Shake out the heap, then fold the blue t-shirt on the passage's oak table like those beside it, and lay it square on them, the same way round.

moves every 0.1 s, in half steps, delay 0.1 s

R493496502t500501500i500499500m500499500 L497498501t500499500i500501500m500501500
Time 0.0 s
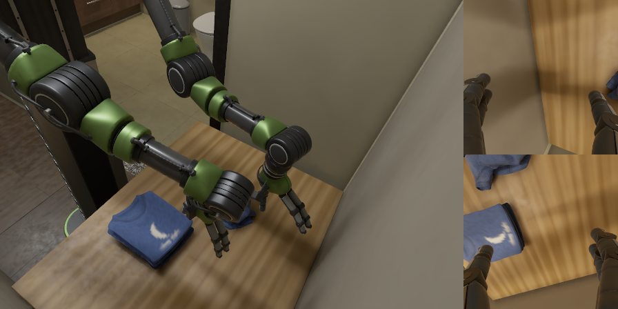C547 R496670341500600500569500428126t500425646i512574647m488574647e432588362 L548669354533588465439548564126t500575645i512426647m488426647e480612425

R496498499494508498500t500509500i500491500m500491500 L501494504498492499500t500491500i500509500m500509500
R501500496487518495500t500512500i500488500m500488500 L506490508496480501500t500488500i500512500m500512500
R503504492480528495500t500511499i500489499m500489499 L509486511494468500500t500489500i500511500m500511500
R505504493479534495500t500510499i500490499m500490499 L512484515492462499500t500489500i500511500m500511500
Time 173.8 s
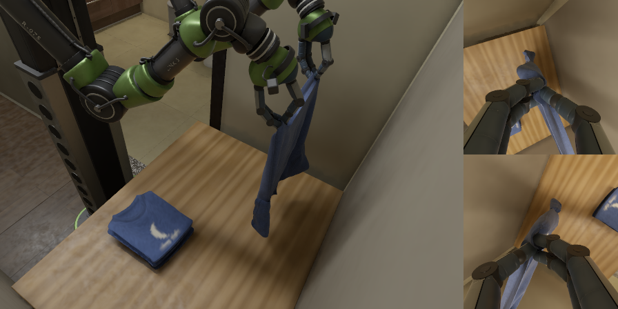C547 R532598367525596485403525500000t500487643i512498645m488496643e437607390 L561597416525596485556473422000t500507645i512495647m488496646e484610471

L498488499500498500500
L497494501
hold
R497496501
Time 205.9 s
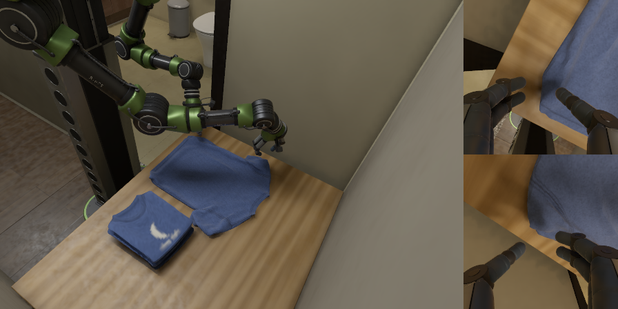C547 R550702446494598518404500472040t500471645i512528646m488528647e450651427 L485710480525597500488503401039t500529646i512472647m488472647e403661548

R511548504499508497500 L496528499504490506500
R508548503 L496530499
R506548502 L498530499
R504550501500502500500 L498530499
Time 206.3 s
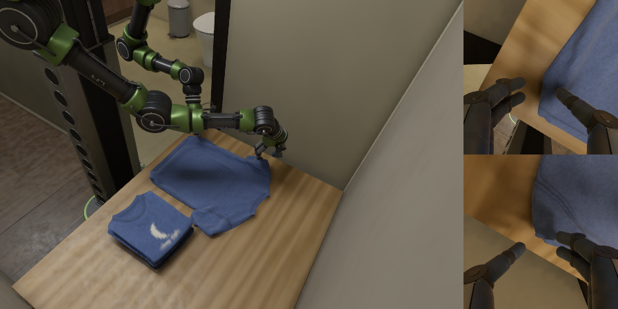C547 R553711447496598518403500477040t500471645i512528646m488528647e452649428 L485715479521598504494506400039t500529646i512472647m488472647e406662548

R502548501 L498528499
R500534500
L496510499
hold
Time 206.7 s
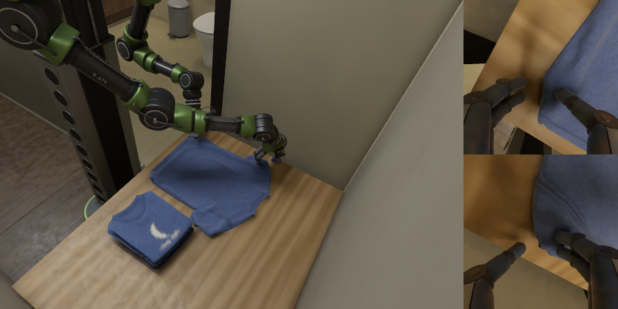C547 R554719447495598518403499477040t500471645i512528646m488528647e454646428 L485720479520598504494506400039t500529646i512472647m488472647e406662548

hold
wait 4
R496496499
hold
hold
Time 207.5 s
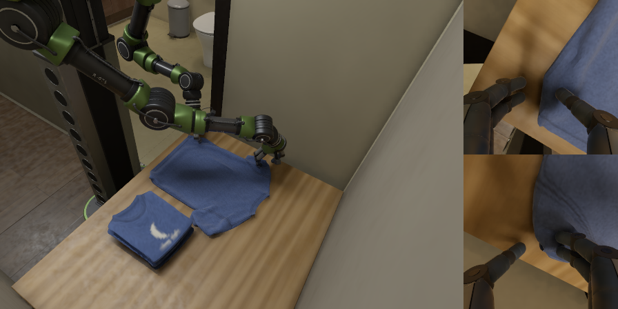C547 R554719447496598518403500478040t500471645i512528646m488528647e454647428 L484720479521598504494506400039t500529646i512472647m488472647e406662548

hold
hold
R498502499 L498500499
R498504499 L498502499
R497504501
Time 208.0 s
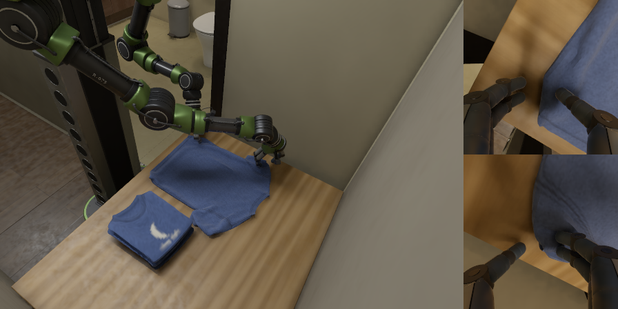C547 R554719447496598518403500478040t500471645i512528646m488528647e454647428 L484720479521598504494506400039t500529646i512472647m488472647e406662548

R497504501
R497504501
R497506501 L497502501
hold
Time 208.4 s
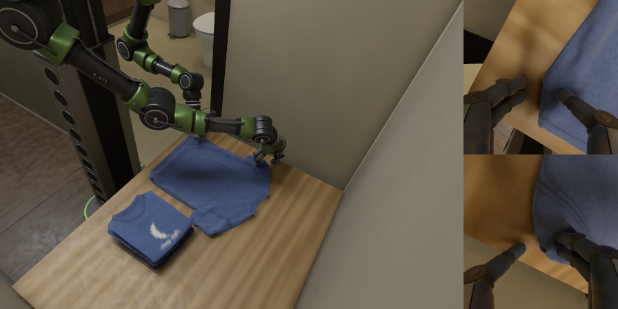C547 R554720447496598518403500478040t500471645i512528646m488528647e455646428 L485720479521598504494506400039t500529646i512472647m488472647e406662548

hold
L500500500
R496504501 L500502500
hold
hold
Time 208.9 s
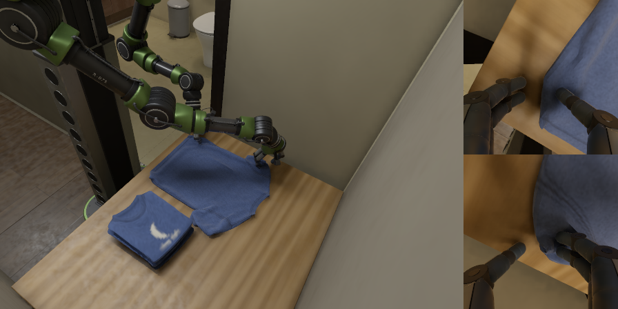C547 R554721447496598518403500478040t500471645i512528646m488528647e455646428 L485721479521598504494506400039t500529646i512472647m488472647e406662548

hold
Rt500505500i500496500m500495500 Lt500495500i500505500m500505500
hold
R498502499t500505500m500495500 Lt500495500i500505500m500505500
Rt500505500i500496500m500495500 Lt500495500i500505500m500505500
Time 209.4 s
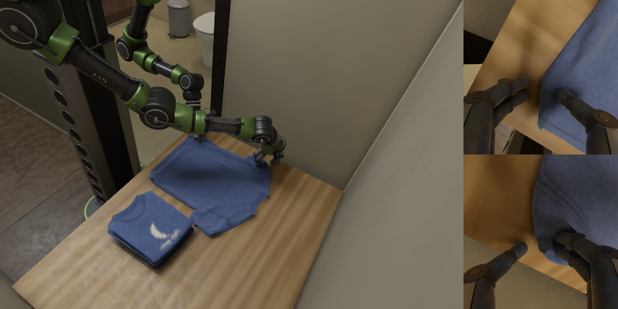C547 R554721447495598518403500478034t500475645i512527646m488525647e455646428 L485721479521598504494505400033t500526646i512475647m488475647e406662547

Rt500504500m500495500 Lt500495500i500505500m500505500
Rt500504500i500496501m500495500 Lt500495500i500505500m500506500
Rt500504500m500495500 Lt500495500i500505500m500506500
Rt500504500i500496500m500495500 Lt500495500i500505500m500506500
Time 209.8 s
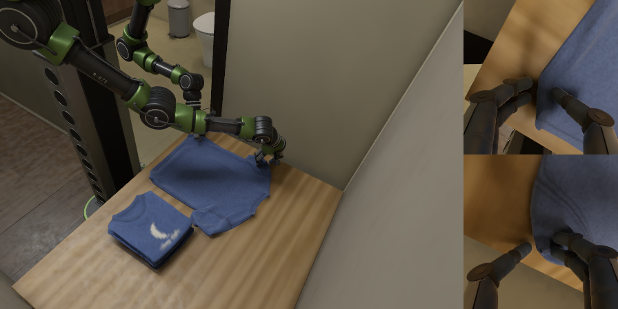C547 R554721447495598518403499478024t500480645i512523646m488519647e455646428 L485721479521598504494505400021t500520646i512482647m488482647e406662547

Rt500504500i500495500m500495500 Lt500494500i500505500m500506500
Rt500504500i500495500m500495500 Lt500494500i500505500m500506500
Rt500504500m500495500 Lt500494500i500505500m500506500
Rt500504500i500496500m500494500 L498502499t500494500i500505500m500506500
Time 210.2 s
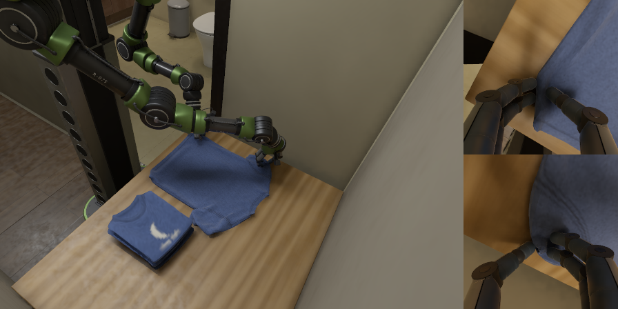C547 R554721447495598518403500478014t500485645i512519646m488513647e455646428 L485721480521598504494506400008t500514646i512488647m488488647e406662547

R496504499t500504500i500496500m500494499 Lt500494500i500506500m500506500
Rt500505500i500496500m500494499 Lt500494500i500506500m500506500
Rt500505500i500496500m500494499 Lt500493499i500506499m500507499
R498504499t500505500m500495500 Lt500492499i500507499m500508499
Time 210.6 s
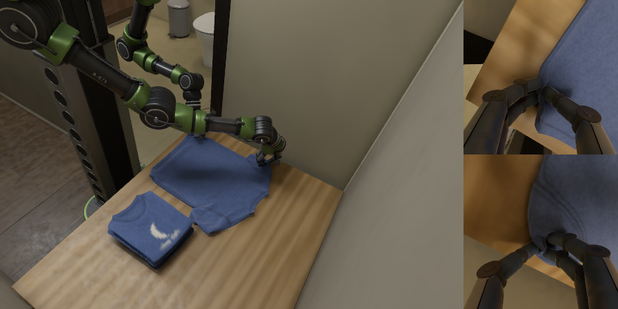C547 R554721447496598518403500478006t500489645i512517646m488508647e455646428 L485721480521598504494506400000t500509647i512492647m488492648e406662547

Rt500505500i500496501m500495500 L498502499t500495497i500504498m500504498
Rt500506500m500494500 Lt500487494i500510496m500511496
Rt500507499i500501500m500494499 Lt500479489i500516492m500517492
Rt500508497i500495499m500492497 Lt500476487i500519491m500519491
Rt500515492i500488496m500486493 Lm500519491
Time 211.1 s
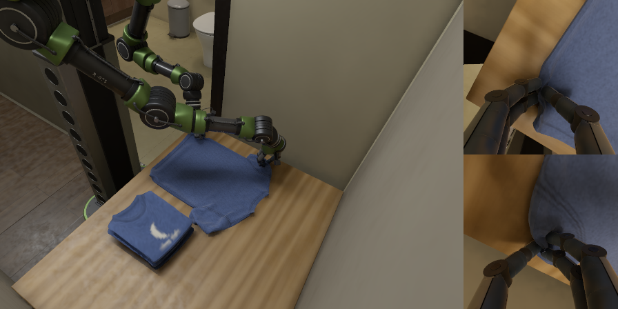C547 R554721447496598518403500478000t500493647i512515646m488506649e455646428 L485721480521598504494506400000t500509647i512493648m488493648e406662547

Rt500521487i500483494m500481490 L498502499
R496502499t500521488m500480490
R496502499 L498502499
hold
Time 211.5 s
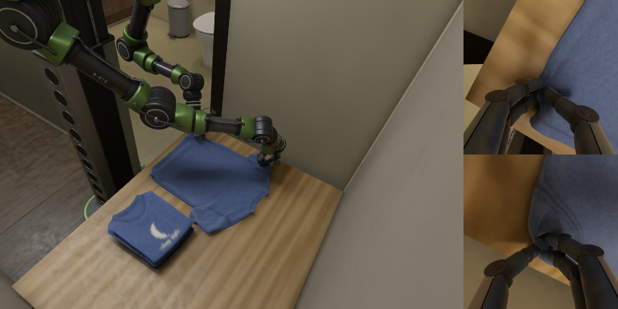C547 R554721447496598518403500478000t500496645i512510645m488506648e455646428 L485721479521598504494506400000t500507646i512493648m488494647e406662547

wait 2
R496490499499496496500 L498496499501504503500
R493478495501492492500 L497488497501506503500
R492468493502488488500 L495482496501510503500
R489462488502486488500 L493480495501510503500t500483492i500514494m500514494
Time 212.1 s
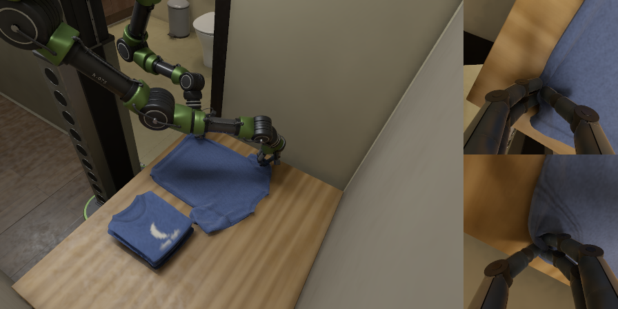C547 R554720447497598517403501476000t500496645i512510645m488506648e454647428 L485720479520598504492506400000t500507646i512493648m488494647e406663547

R488462485502486488500 L494480494502510505500t500488495i500510496m500510496
R486464485502486488500 L494480492502510505500
R485468482502486488500 L493480489502512505500
R486468478502484488500 L491482489503512503500
